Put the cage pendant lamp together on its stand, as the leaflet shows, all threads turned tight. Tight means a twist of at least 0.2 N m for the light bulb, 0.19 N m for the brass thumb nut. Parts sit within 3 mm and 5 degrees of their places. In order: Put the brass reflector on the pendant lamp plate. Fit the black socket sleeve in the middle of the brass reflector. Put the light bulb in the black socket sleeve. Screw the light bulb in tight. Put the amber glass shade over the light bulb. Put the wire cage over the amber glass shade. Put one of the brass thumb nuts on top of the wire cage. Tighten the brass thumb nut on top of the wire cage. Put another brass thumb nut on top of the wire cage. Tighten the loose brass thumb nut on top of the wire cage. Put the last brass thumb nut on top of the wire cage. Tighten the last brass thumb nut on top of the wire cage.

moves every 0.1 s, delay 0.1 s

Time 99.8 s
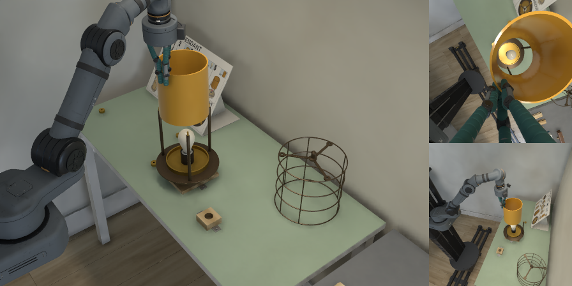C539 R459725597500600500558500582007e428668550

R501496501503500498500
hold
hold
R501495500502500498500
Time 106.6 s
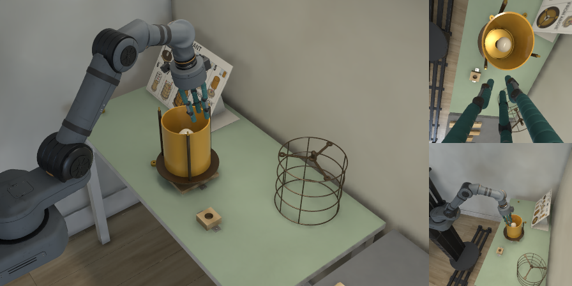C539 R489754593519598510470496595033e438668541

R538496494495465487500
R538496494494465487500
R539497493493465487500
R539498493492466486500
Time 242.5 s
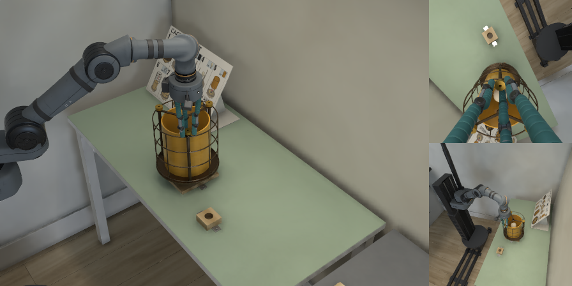C539 R475768590498600501437500422025e420693571

hold
hold
R500500501500504500490
R500500501500525501500
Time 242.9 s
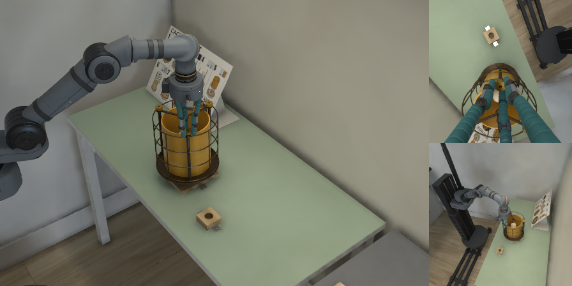C539 R475768590498600501437500422024e420693571

R500500501500548501500
R500500501499558501500
R500500501499560501500
R500500501499560501500
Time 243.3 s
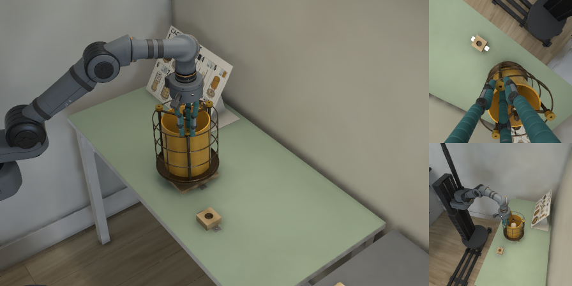C539 R475768590498600501402498480024e420693572

R500500501500560501500
R500500501500560501500
R500500501499560501500
R500500501499560501500
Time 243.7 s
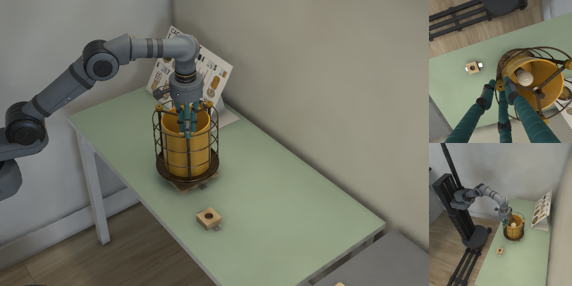C539 R475768590498600501431498572024e419693574

R500500501499560501500
R500500501500560501500
R500500501500560501500
R499500501500560501500e499507508
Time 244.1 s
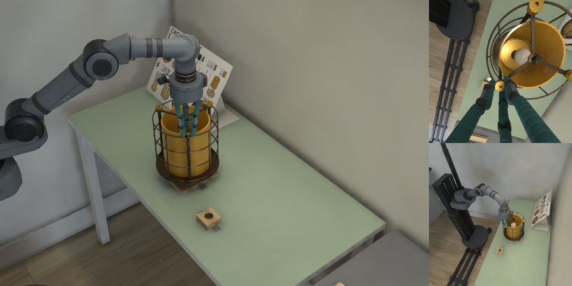C539 R475768590498600501514499599024e418694576

R499500501499560501500
R499500501499559501500
R499500501500559501500
R499500501500560501500
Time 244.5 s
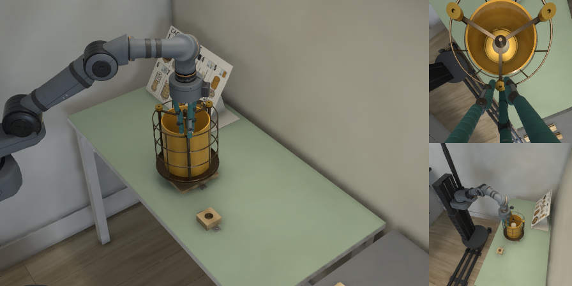C539 R475768590498600501580501561024e418697579

R499500501500560502500
R499500501499560502500
R499500501499560501500
R499500501499559501500
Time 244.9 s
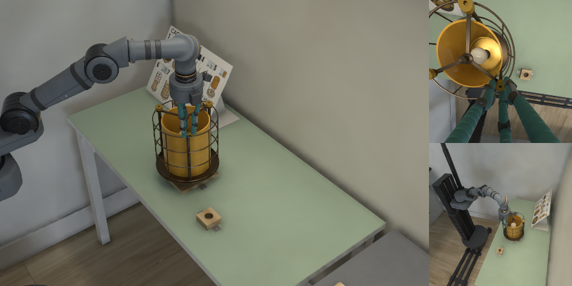C539 R475768590498600501597502475024e418701581

R499500501499559501500e503513504
R499500501499560501500
R499500501499560501500
R499500501500559501500
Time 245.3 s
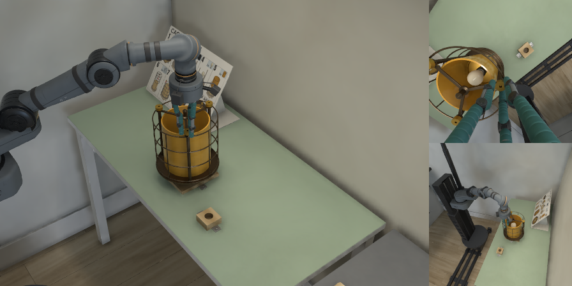C539 R475768590498600501541502409024e419706582

R499500501500556501500
R499500501500535501500
R499500501500513501500
hold
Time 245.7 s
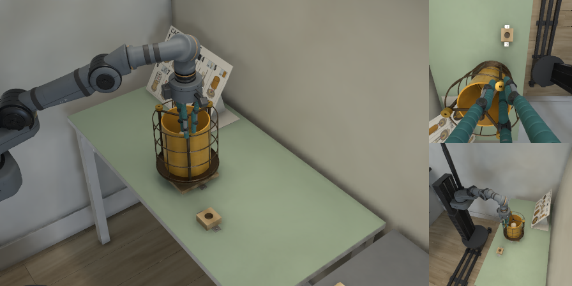C539 R475768590499600501478501402024e419709582

hold
R499500501500499501510
R499500501500499501507
hold
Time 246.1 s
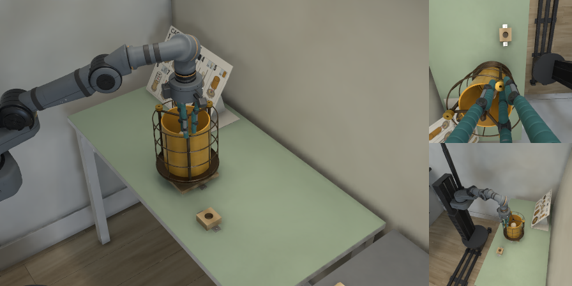C539 R475768591498600501478501402027e419709583

hold
R500500498500496500500
R500500499501476500500e499497498
R500500500501454499500
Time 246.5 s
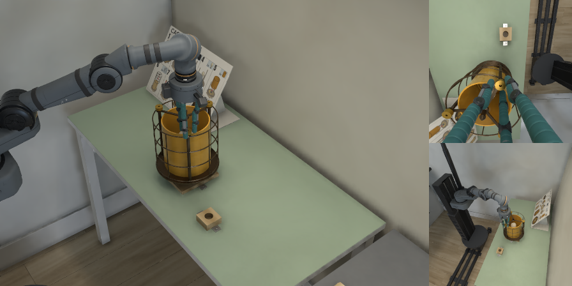C539 R474768591498600501485501401031e419708582

R501500500501443499500
R500500500500441499500
R500500499501441499500
R500500500501441499500
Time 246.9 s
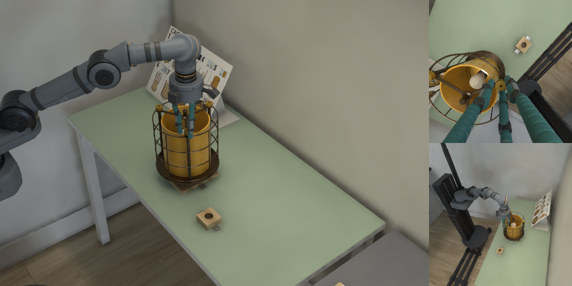C539 R474768590497600501564502423031e418703581

R501499500501441499500e499491497
R501499500501441499500
R500500500501441499500
R500500500501442499500
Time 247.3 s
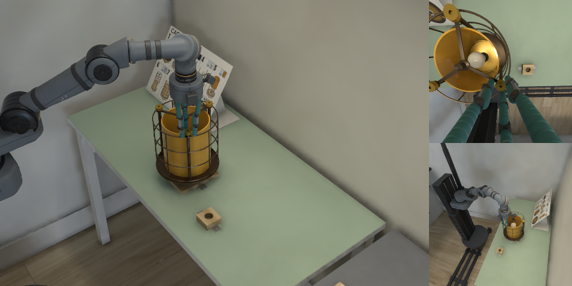C539 R475768590498600501599502512031e418699580

R500500500501442499500
R500500500501441499500
R500500500501441499500
R500500500501441499500
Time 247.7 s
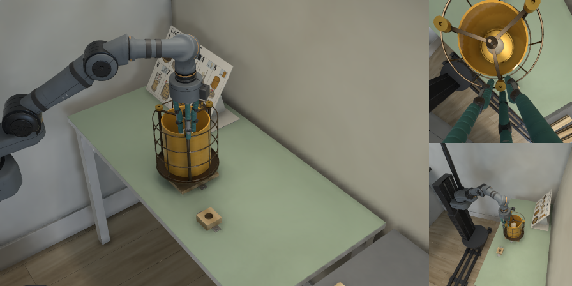C539 R474768590498600501563500578031e418695578

R500500500501442500500
R500500500501442500500
R501500500501441499500
R500500500501441499500
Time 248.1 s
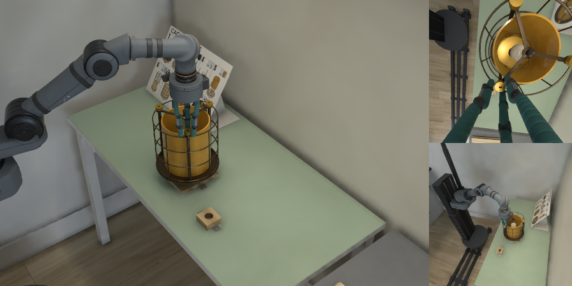C539 R475768591498600501480498598031e419694575

R499499500501441499500
R500500500501441499500
R500500500501442499500
R500500500501441500500
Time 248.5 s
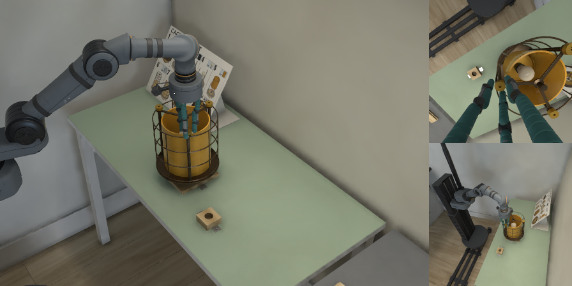C539 R475768590498600501411498546031e419693573

R500500500500441500500
R500501500501441499500
R500500500501441499500
R500499500501446499487
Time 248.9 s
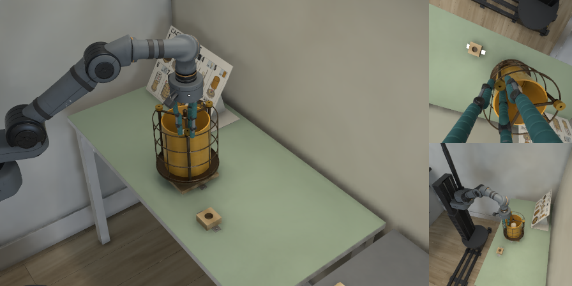C539 R474768590498600501408498460031e420693571

R500500500500466499500
R500500500500488500500
hold
hold
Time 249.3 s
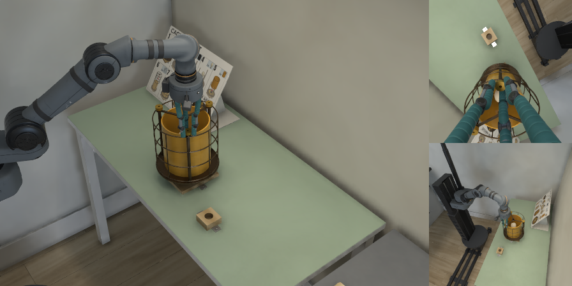C539 R475768590498600501432499426024e420694571

hold
R499500501500504500490
R499500501500525500500
R500500501500547501500
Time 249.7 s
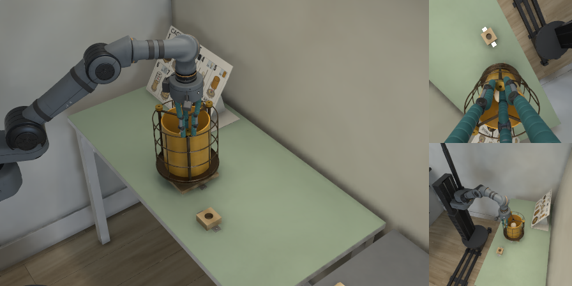C539 R475768590498600501422499438024e420693571

R500500501499558501500
R500500501499560501500
R500500501500559501500
R500500501500559501500
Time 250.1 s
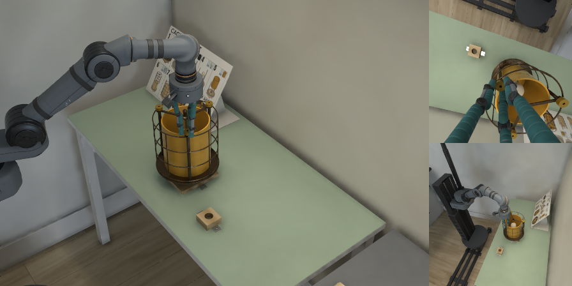C539 R475768590498600501401498510024e419693572

R500500501499560501500
R500500501499560502500
R500500501500559501500
R499500501500560501500
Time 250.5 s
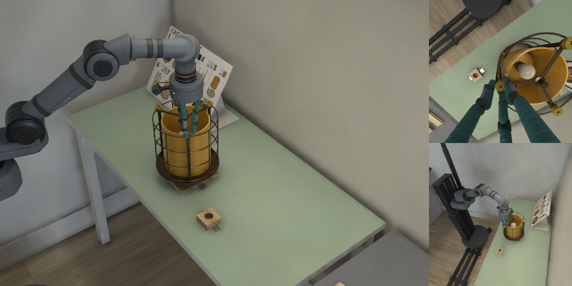C539 R475768590498600501446498584024e419693574

R499500501499560501500e498504508
R500500501499560501500
R500500501499560501500
R499500501499559501500
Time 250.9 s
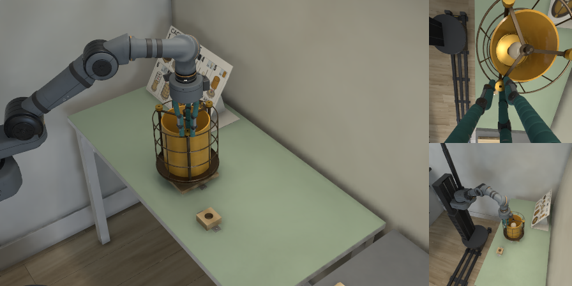C539 R475768590498600501532500595024e418695577

R499500501500560501500
R499500501500560501500
R499500501499560501500e501511507
R499500501499560502500
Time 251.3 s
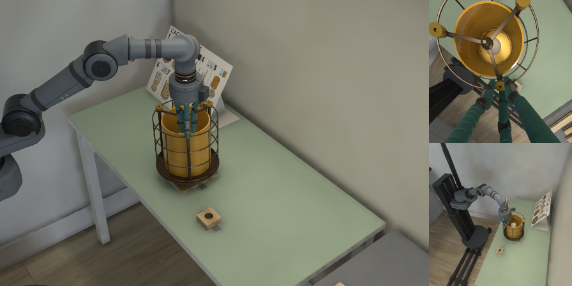C539 R475768590498600501597501524024e418698580

R499500501499559501500
R499500501499559501500
R499500501499560501500
R499500501499560501500
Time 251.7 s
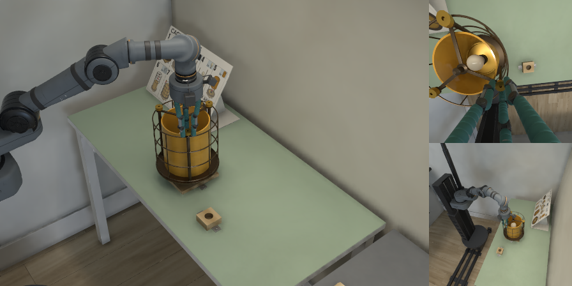C539 R475768590498600501586502449024e418702581

R499500501499560501500
R499500501499560501500e504514503
R499500501500560501500
R499500501500556501500
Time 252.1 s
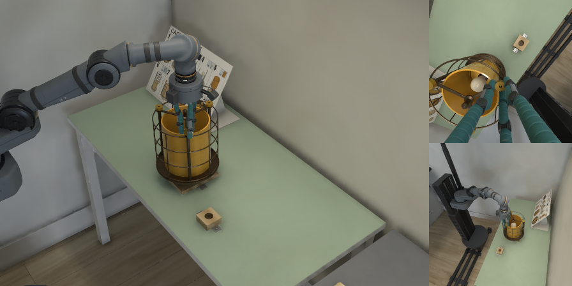C539 R475768590498600501513501401024e419708582

R499500501500535501500
R499500501500512501500
hold
hold
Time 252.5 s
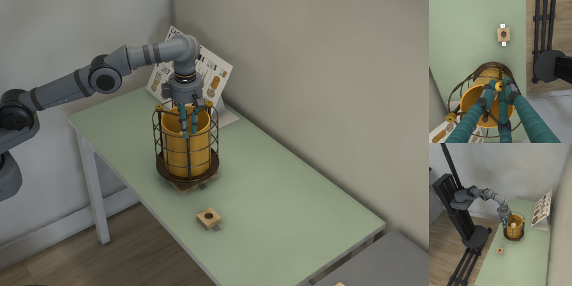C539 R475768590499600501471501404024e419709583

R499500501500500501510
R499500501500500501507
hold
hold
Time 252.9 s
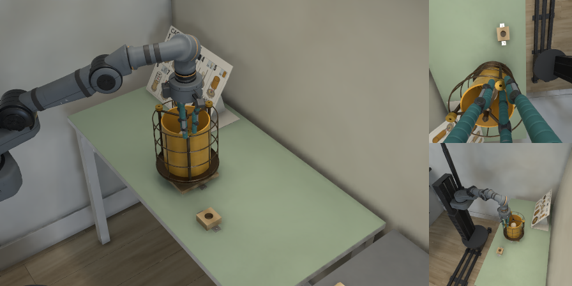C539 R474768591498600501471500404031e419709583

R500500498500489500500
R500500499501469499500
R500500500501455499500
R500499500501451499500
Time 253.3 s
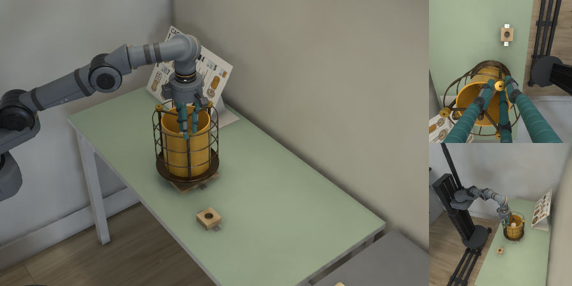C539 R474768591498600502501502400031e419707582

R501500499500450500500e500493498
R501500500500450499500
R500500500501450499500
R499499501501450499500
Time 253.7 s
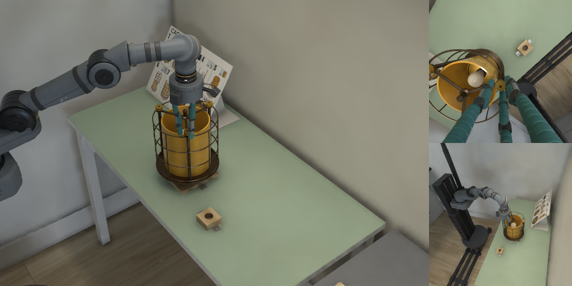C539 R475768590498600501569502427031e418703581

R500499500501451499500
R501500500501451500500
R501500500501451500500
R500500500501451499500
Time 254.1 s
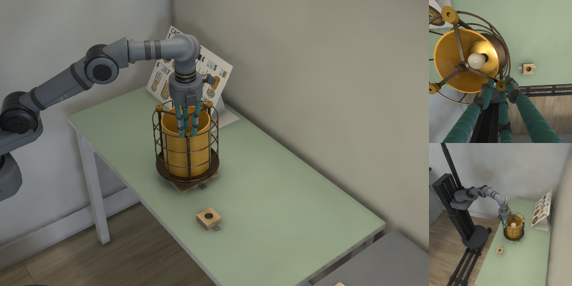C539 R475768591497600501600503503031e419699580

R500500500501450499500
R500500500501450499500
R501500499501462499500
R500500500500482500500
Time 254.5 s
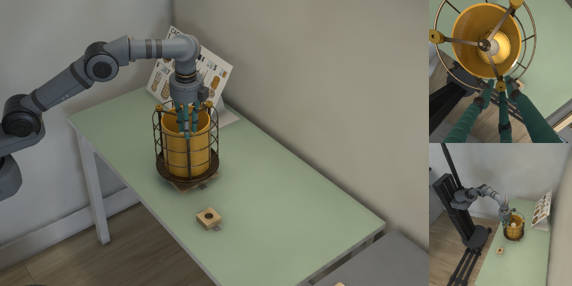C539 R475768590498600501579501562031e418696578

R499500501500495500500
hold
R500500500500501500487
hold
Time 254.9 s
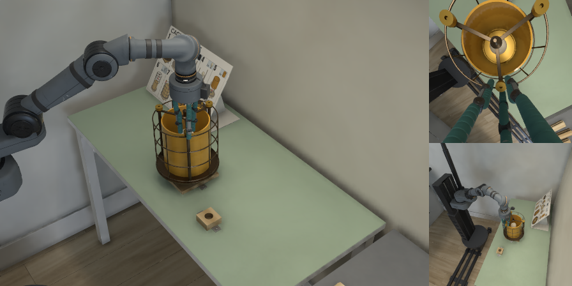C539 R474768591498600501572501569031e418696578

hold
hold
hold
hold
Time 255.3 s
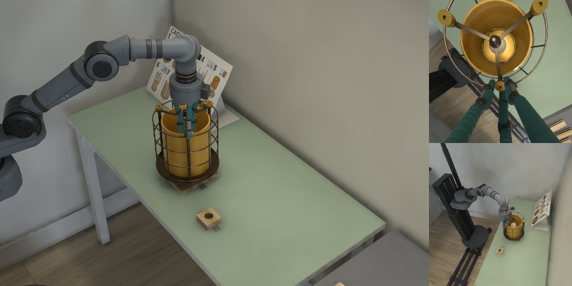C539 R475768590498600501573501568024e418696578

R499499501500511500500
R499500501500531500490
R499500501500546501500e499508505
R499499501499550501500
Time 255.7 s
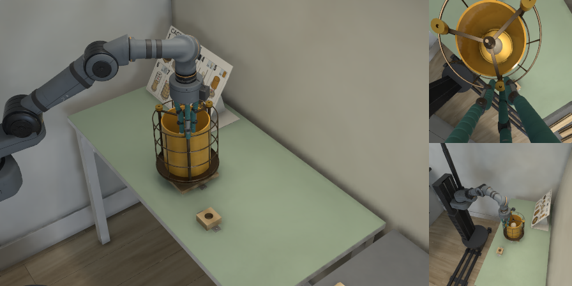C539 R475768590498600502594501535024e418697579

R499500501499551501500
R499500501499551501500
R499500501499551501500
R499500501499550501500
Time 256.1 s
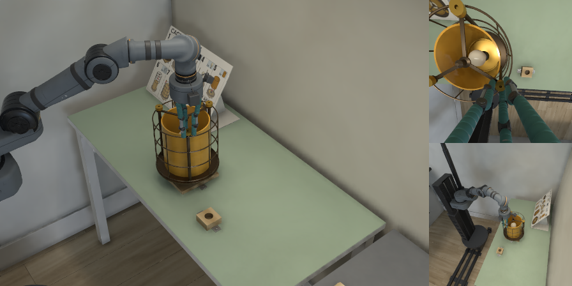C539 R475768590498600501592502460024e418701581

R499500501500550501500
R499500501499551501500
R499500501499546501500e502511503
R499500501500537501500
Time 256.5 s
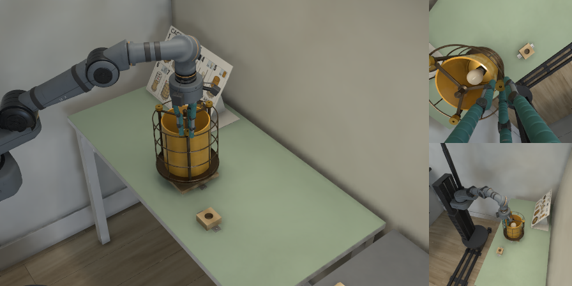C539 R475768590498600501548502412024e418705582

R499500501500526501500
R499500501500518501500
R499500501500511500500
R499500501500506500500
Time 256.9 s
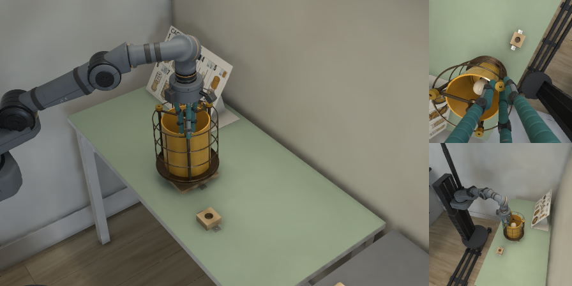C539 R475768590498600501516501401024e419707582

hold
hold
R499500501500500501510
hold
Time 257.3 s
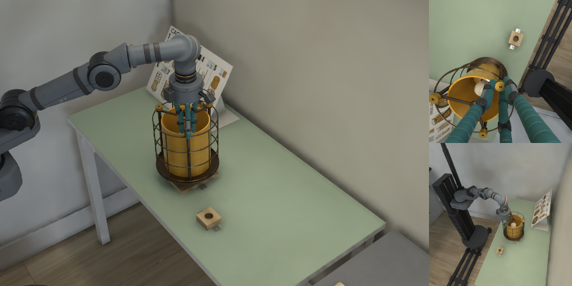C539 R475768590498600501513501401024e419707582

hold
hold
hold
hold
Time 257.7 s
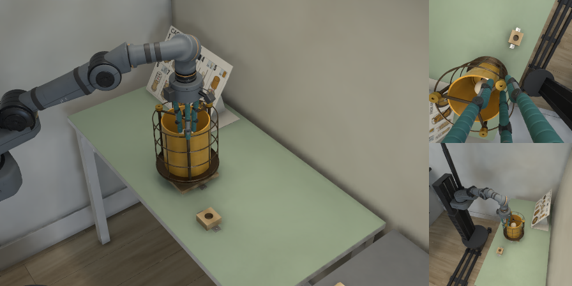C539 R474768591498600501513501401034e419707582

R500500499
R500498499
R500489500
R499477500500500500540
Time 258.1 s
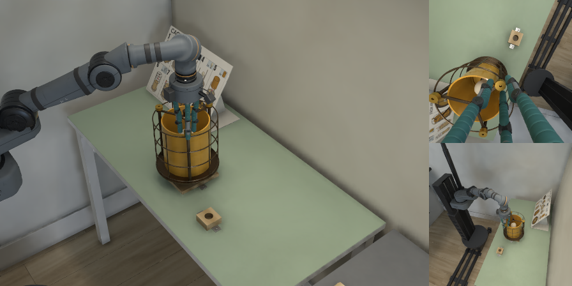C539 R474768591497600501513501401034e419706582

R497465499501500500540
R493457497501500500540
R483455493500500500540
R473459491500500500540
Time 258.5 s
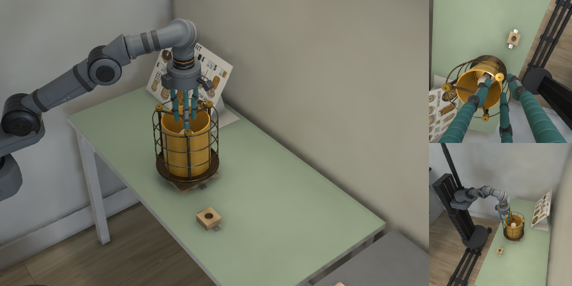C539 R471749589498600501513502401058e418695578

R464468490500500500540
R461479488500500501540
R467489488499500501540
R476495491499500501540
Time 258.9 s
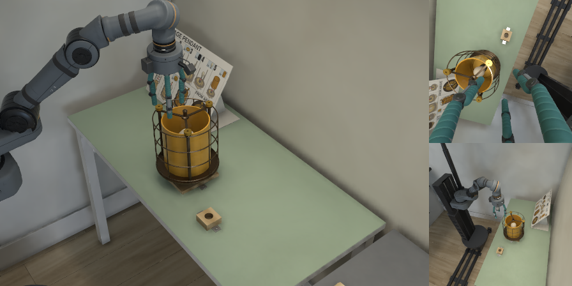C539 R456739584499600502513502401093e401682578

R487499496499500501535
hold
hold
hold
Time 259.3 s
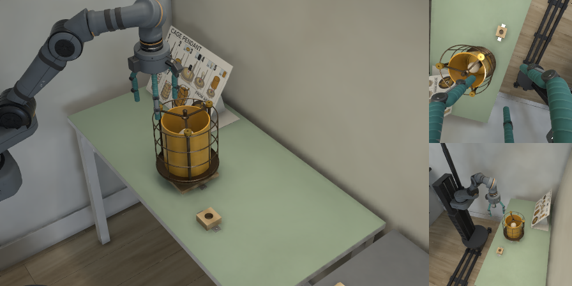C539 R453738583498600501513501401124e398680578

hold
hold
hold
hold
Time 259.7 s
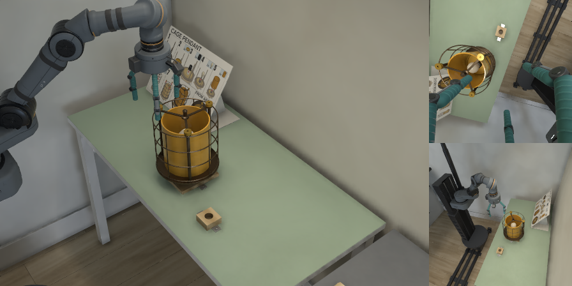C539 R453738583498600501513501401128e398680578

hold
hold
hold
hold
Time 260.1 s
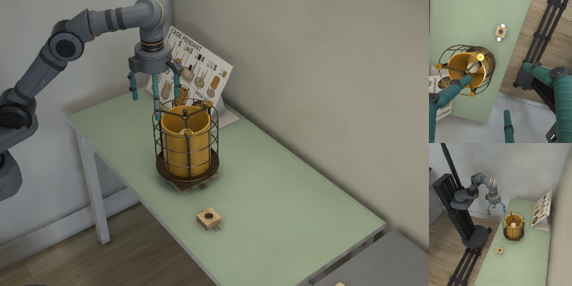C539 R453738583498600501513501401128e398680578

hold
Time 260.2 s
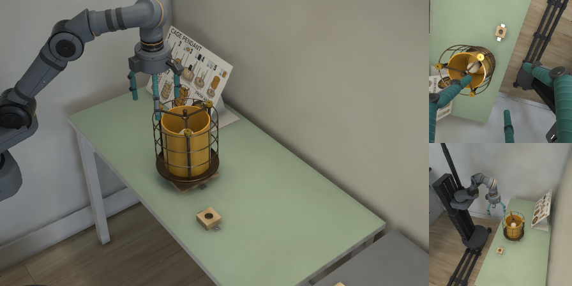C539 R453738583498600501513501401128e398680578

hold
hold
hold
hold
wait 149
done
